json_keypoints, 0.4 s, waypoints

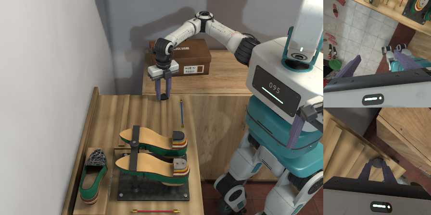R 328 -440 913, 0 0 -100, -100 3 0, 38. L 322 301 1219, 0 0 -100, 0 -100 0, 128. Camera 908 566 1857, -37 -65 -66, -87 49 0
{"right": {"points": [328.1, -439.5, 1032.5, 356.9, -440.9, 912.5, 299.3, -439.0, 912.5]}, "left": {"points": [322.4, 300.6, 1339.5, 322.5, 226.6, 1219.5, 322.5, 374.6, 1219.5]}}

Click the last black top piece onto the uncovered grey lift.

{"right": {"points": [336.8, -419.8, 1062.8, 360.7, -418.8, 942.8, 313.1, -421.7, 942.8]}, "left": {"points": [322.4, 300.6, 1339.5, 322.5, 226.6, 1219.5, 322.3, 374.6, 1219.5]}}
